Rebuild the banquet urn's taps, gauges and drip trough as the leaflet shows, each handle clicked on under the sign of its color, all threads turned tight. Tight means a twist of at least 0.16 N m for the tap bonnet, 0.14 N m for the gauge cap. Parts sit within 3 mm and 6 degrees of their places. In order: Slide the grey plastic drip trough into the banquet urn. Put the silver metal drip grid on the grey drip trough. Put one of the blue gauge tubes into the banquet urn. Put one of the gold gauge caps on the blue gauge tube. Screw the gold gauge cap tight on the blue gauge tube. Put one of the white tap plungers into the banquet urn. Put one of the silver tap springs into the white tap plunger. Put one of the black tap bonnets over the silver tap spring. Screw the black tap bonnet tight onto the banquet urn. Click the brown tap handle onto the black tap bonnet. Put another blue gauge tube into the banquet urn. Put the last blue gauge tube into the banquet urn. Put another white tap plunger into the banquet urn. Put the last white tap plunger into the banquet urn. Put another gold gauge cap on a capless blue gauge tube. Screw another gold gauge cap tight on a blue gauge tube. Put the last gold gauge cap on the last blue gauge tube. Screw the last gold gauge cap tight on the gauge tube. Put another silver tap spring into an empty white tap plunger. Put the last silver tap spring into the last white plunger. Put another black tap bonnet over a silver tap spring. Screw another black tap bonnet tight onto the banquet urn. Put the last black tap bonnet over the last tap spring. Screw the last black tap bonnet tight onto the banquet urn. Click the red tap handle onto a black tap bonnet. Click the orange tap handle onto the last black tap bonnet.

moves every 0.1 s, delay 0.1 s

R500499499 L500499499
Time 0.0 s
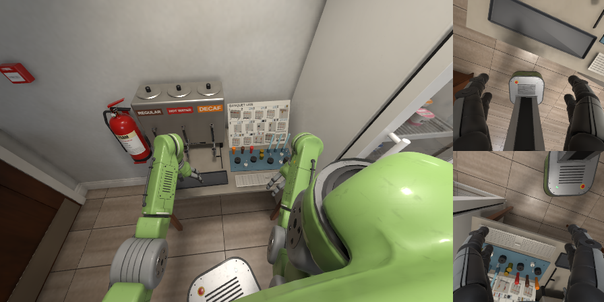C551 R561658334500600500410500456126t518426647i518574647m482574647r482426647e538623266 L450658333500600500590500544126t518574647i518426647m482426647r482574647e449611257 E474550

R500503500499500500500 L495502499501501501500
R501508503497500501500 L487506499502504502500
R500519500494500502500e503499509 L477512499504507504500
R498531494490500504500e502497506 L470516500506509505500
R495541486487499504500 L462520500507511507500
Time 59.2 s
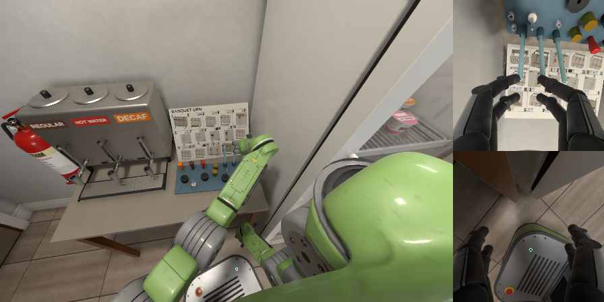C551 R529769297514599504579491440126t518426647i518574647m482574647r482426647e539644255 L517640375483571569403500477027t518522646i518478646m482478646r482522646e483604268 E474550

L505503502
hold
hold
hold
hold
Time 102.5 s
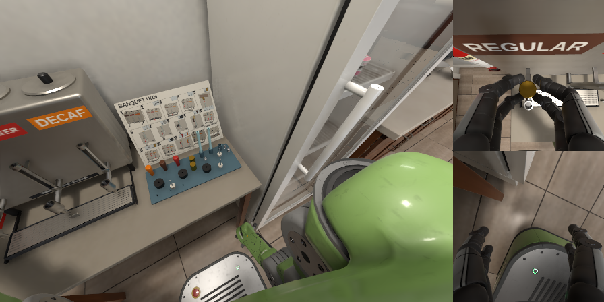C551 R530769298515599504579491440126t518426647i518574647m482574647r482426647e540643256 L313587291478589539588501548010t519513647i518486647m482486647r482514647e390569241 E474550

L502499500489547521500t500499499i500504498m500504498r500497499
L501499500487552523500t500495497i500514494m500510495r500490495
L501499500487552524500t500491495i500520492m500518492r500482491
L501499500488552524500t500491496i500519492m500518492
L501499500488551523500t500492496i500519491m500517492r500478490
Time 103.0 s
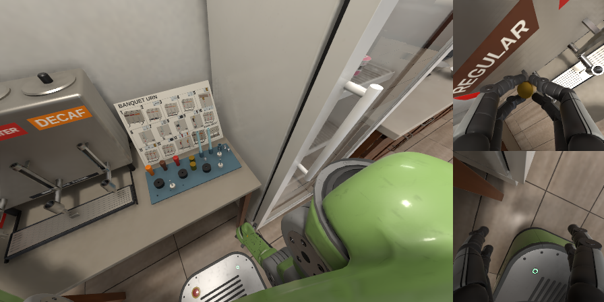C551 R529769298515599504579491440126t518426647i518574647m482574647r482426647e540643256 L313587291478589539591533475001t519506645i518489646m482490646r482514647e388572242 E474550

Re500499500 L501499500488551523500i500518491m500518491r500477489e492513503
L502499500488552524500t500496498i500514493m500515492r500480491
L503499500488552523500i500514494m500511495
L503498500488551523500t499495498i500515493m500511495r500489495
L504498500488551524500t499494498i500517493m500512494r500488495
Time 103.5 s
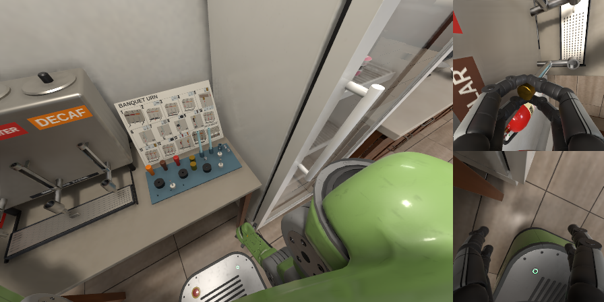C551 R530768298515599504579491440126t518426647i518574647m482574647r482426647e540643256 L313587290478589539507542409000t520503643i518492645m482496644r482504644e384578243 E474550

L504499500488552524500t498494498i500518492m500513492r500487494
L504499500488552525500m500514491r500486493
L504499499488551525500i500520491m500515490e500508500
L504500499489551526500r500484491e502506499
L503500499489552525500e502506498
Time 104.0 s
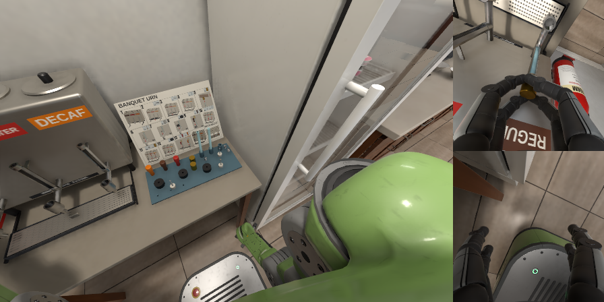C551 R530769297515599504579491440126t518426647i518574647m482574647r482426647e540643256 L313587291480590539426512434000t522500641i518490646m482495646r482508646e382579244 E474550

L502500498490552525500e501508499
L501500499490552525500e501507499
L500500499490551525500e501507499
L499500500490551525500m500512493r500478489e501506498
L499499500490551525500t499496498m500511494e500505498
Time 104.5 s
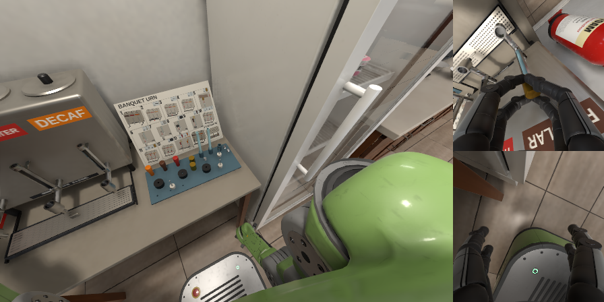C551 R529769298514599504579491440126t518426647i518574647m482574647r482426647e539643256 L314588290480590538407470522000t521500642i518489646m482499643r482511647e382580244 E474550

L499499501491547522500t499500500i500517492m500506497r500484492
L500499501492541519500t499510502i500506496m500494501r500497497
L501499501494532514500t499518504i500494499m500483504r500511501
L501499501496521510500t499520505i500490501m500482504r500515503
L501498501502498500500t499520505i500490501m500485503r500517504
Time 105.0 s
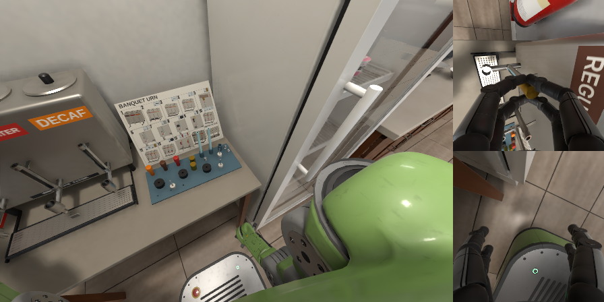C551 R529769298515599504579491440126t518426647i518574647m482574647r482426647e539643257 L313588290479590539464456582000t521504642i518490645m482494644r482505643e381582244 E474550

L501499501508471487500t498514502i500494501m500493501r500516503
L502499500512453479500t498503500r500505500
L502498499512449477500t499497500r500501500
L502498498512449477500r500498500
L501498499512449477500t500497500
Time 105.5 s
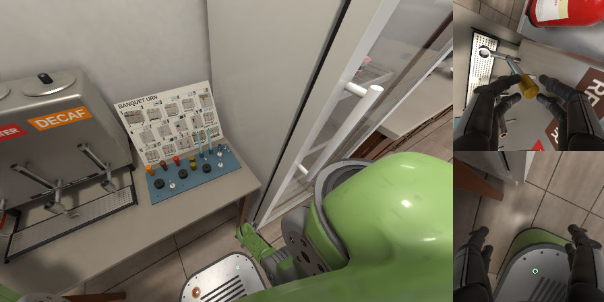C551 R530769297515599504579491440126t518426647i518574647m482574647r482426647e540643256 L313588291479589540423459549027t518523647i518480647m482480647r482522647e383580243 E474550

L501499499512449477500
L501499500512449477500r500499500
L502499499513449478500
L502499499513449478500
L502499499512449477500
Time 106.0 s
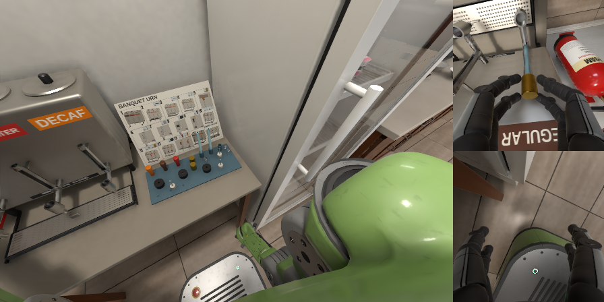C551 R530769298515599504579491440126t518426647i518574647m482574647r482426647e540643256 L313588291477589540413501450024t518520647i518480647m482480647r482520647e388574241 E474550

L501498500512449477500
L501498500512449477500
L501499500513449477500e502496499
L502499500513449477500e499502501
L502499499513449477500e500502501
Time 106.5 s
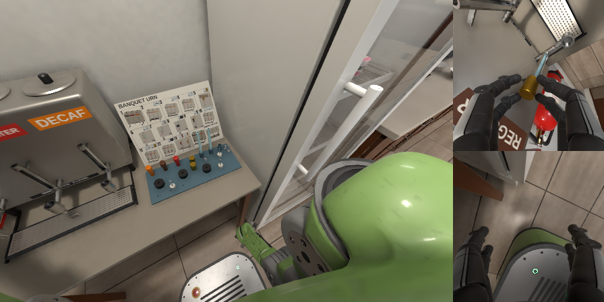C551 R529769298515599504579491440126t518426647i518574647m482574647r482426647e540643256 L313587291477589540485537408024t518520647i518480647m482480647r482520647e390570241 E474550

L501498499513449477500e500499500
L501499499512449477500e500499501
L502499500512449477500e499500501
L502499500512449477500e500500501
L501499500513449477500e500500500
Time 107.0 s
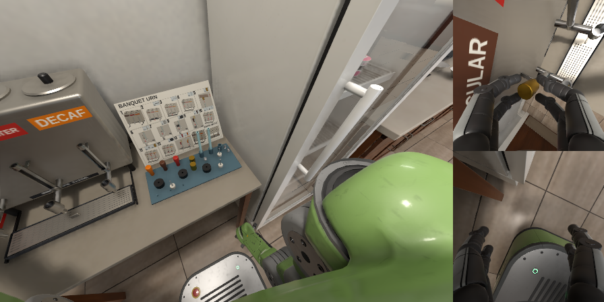C551 R529769298515599504579491440126t518426647i518574647m482574647r482426647e540643256 L313587291477589539575541448024t518520647i518480647m482480647r482520647e390570241 E474550

L501499499513449478500t500498500i500501500m500501500r500499500e499501500
L502499499511453479500t500494500i500505500m500505500r500495500e499502501
L502499500510460482500
L501498500508469486500t500494500i500505500m500505500r500495500e500497500
L501498499505478491500t500494500i500505500m500505500r500495500
